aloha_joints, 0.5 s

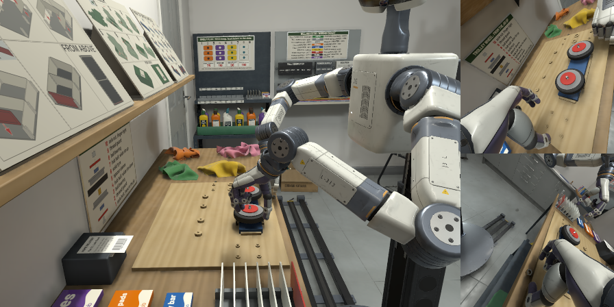R joints 68 60 -102 120 86 -38 -36, 368 -141 35, 0 0 -100, 3 100 0, 31, tips 16 14 110, 16 77 109, 6 44 75, -10 40 66, -22 39 59. L joints 21 46 -19 122 57 -79 0, 479 212 136, 0 0 -100, -77 64 0, 64, tips 15 -7 125, 24 -86 126, 6 -87 126, -10 -40 66, -21 -39 59. Torso joints 759. Base. Camera 550 966 522, -2 -96 -29, -100 3 -2
[0.364, 0.801, -0.340, 2.127, 0.988, -1.380, 0.003, 0.67, 0.015, -0.007, 0.125, 0.024, -0.086, 0.126, 0.006, -0.087, 0.126, -0.010, -0.040, 0.066, -0.021, -0.039, 0.059, 1.193, 1.048, -1.773, 2.097, 1.508, -0.656, -0.636, 0.32, 0.016, 0.014, 0.110, 0.016, 0.077, 0.109, 0.006, 0.044, 0.075, -0.010, 0.040, 0.066, -0.022, 0.039, 0.059, 0.759, 0.000, 0.000, 0.000]

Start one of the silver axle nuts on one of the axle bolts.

[0.364, 0.801, -0.340, 2.127, 0.988, -1.379, 0.003, 0.67, 0.015, -0.007, 0.125, 0.024, -0.086, 0.126, 0.006, -0.087, 0.126, -0.010, -0.040, 0.066, -0.021, -0.039, 0.059, 1.165, 1.046, -1.782, 2.090, 1.445, -0.621, -0.574, 0.18, 0.016, 0.023, 0.107, 0.017, 0.067, 0.108, 0.006, 0.044, 0.075, -0.010, 0.040, 0.066, -0.022, 0.039, 0.059, 0.759, 0.000, 0.000, 0.000]
